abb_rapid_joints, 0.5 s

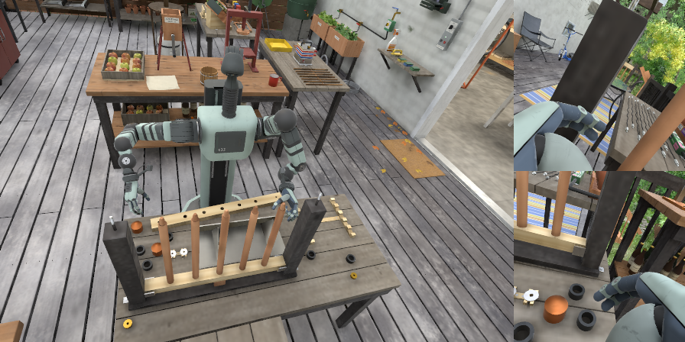R joints 123 135 77 137 68 4 -54, 301 -401 821, 21 45 -87, 91 -42 0, 65, tips 13 0 104, 20 78 105, 5 78 105, -8 34 55. L joints 137 -11 -22 132 -73 63 36, 538 128 973, 61 -77 -17, -78 -62 3, 61, tips 13 -3 104, 20 -77 105, 5 -76 105, -8 -34 55. Torso joints 610. Base. Camera 1131 -265 1814, -67 29 -68, 26 95 15
T_ROB_R: MoveAbsJ [123.0,135.5,76.7,137.2,68.1,3.7,-54.1], vmax, fine, tool0;
T_ROB_R: g_MoveTo 65.1;
T_ROB_R: Set_thumb [12.8,0.4,104.4];
T_ROB_R: Set_index [20.1,78.4,105.4];
T_ROB_R: Set_middle [4.8,77.9,105.3];
T_ROB_R: Set_ring [-8.2,33.8,55.0];
T_ROB_L: MoveAbsJ [137.1,-10.6,-22.0,131.7,-72.6,63.3,35.6], vmax, fine, tool0;
T_ROB_L: g_MoveTo 61.0;
T_ROB_L: Set_thumb [13.0,-2.9,104.3];
T_ROB_L: Set_index [19.7,-76.7,105.4];
T_ROB_L: Set_middle [5.0,-76.3,105.0];
T_ROB_L: Set_ring [-8.4,-34.0,54.7];
Set_torso [609.9];
Set_base [0.0,0.0,0.0];

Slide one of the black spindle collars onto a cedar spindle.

T_ROB_R: MoveAbsJ [123.0,135.4,76.5,137.0,68.0,3.8,-54.2], vmax, fine, tool0;
T_ROB_R: g_MoveTo 65.6;
T_ROB_R: Set_thumb [12.9,0.7,104.4];
T_ROB_R: Set_index [20.0,78.7,105.4];
T_ROB_R: Set_middle [4.8,78.1,105.3];
T_ROB_R: Set_ring [-8.2,33.8,55.1];
T_ROB_L: MoveAbsJ [141.4,-7.8,-36.8,129.2,-52.9,41.8,51.4], vmax, fine, tool0;
T_ROB_L: g_MoveTo 62.0;
T_ROB_L: Set_thumb [13.0,-2.7,104.4];
T_ROB_L: Set_index [19.8,-77.1,105.6];
T_ROB_L: Set_middle [5.1,-76.4,105.1];
T_ROB_L: Set_ring [-8.4,-34.0,55.4];
